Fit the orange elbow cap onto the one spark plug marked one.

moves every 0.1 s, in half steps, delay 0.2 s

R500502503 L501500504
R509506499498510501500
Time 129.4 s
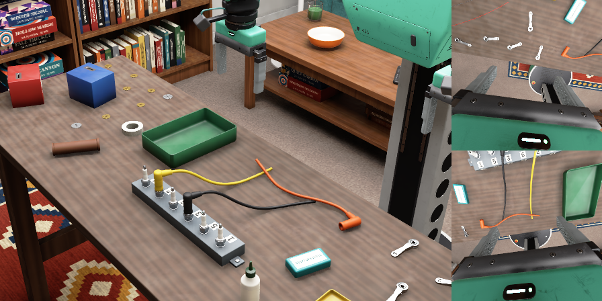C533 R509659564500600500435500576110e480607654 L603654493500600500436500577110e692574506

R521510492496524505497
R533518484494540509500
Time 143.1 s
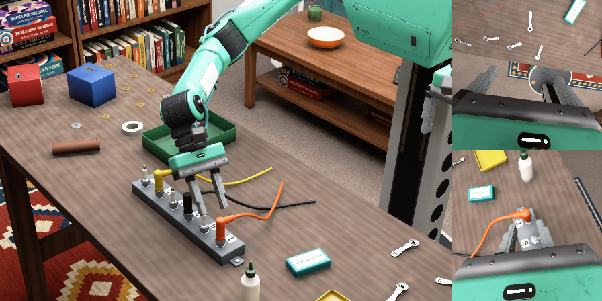C533 R495705514530578445412500452037e499666635 L603654493500600500436500577110e692574506

R492440516
R497456512
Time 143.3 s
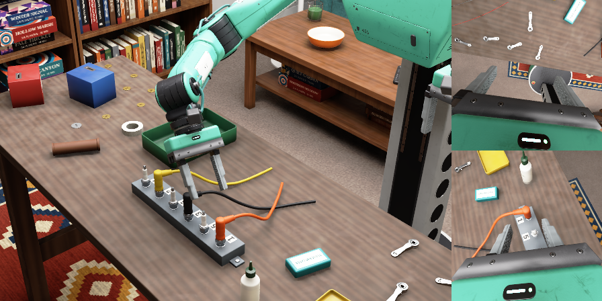C533 R493697517531578445412501452056e496664639 L603654493500600500436500577110e692574506

R497476507
hold
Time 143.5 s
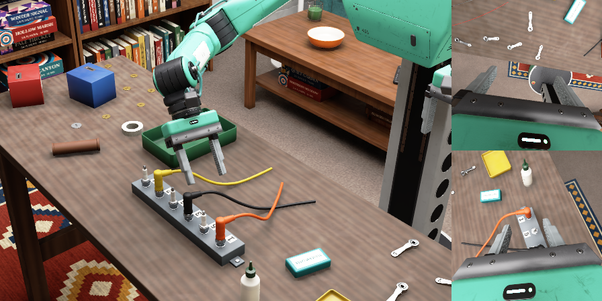C533 R492689519530578445412500452060e493661640 L603654493500600500436500577110e692574506

hold
hold
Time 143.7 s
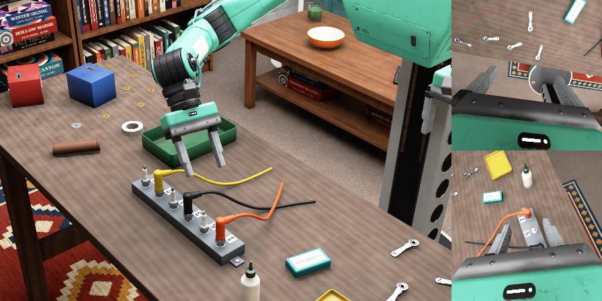C533 R492686519530578445412500452060e493660641 L603654493500600500436500577110e692574506

hold
R501500504
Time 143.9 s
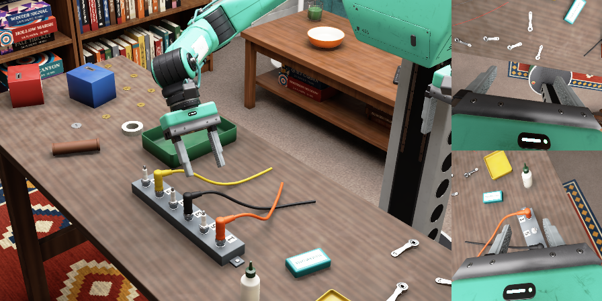C533 R492686519530578445412500452060e493660641 L603654493500600500436500577110e692574506

hold
hold
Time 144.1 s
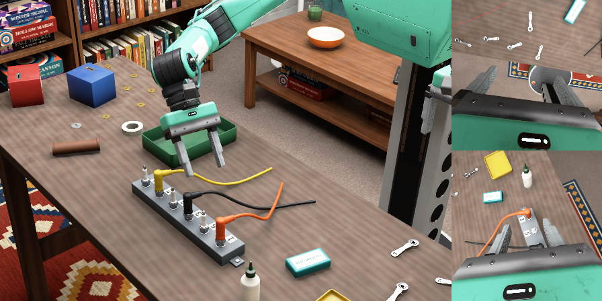C533 R492686519530578445412500452060e493660641 L603654493500600500436500577110e692574506

hold
hold
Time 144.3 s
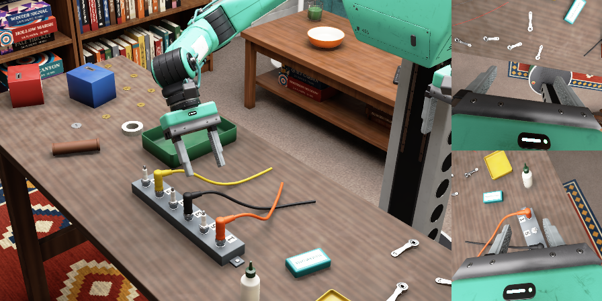C533 R492686520530578445412500452060e493660641 L603654493500600500436500577110e692574506

hold
hold
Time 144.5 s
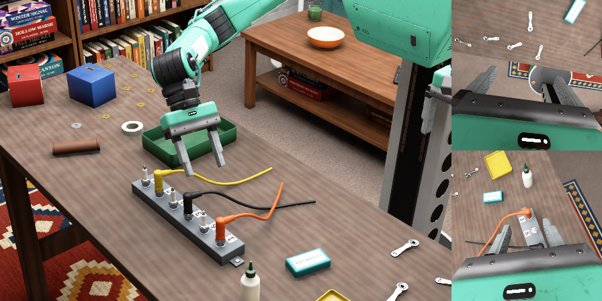C533 R492686520530578445412500452060e493660641 L603654493500600500436500577110e692574506

done
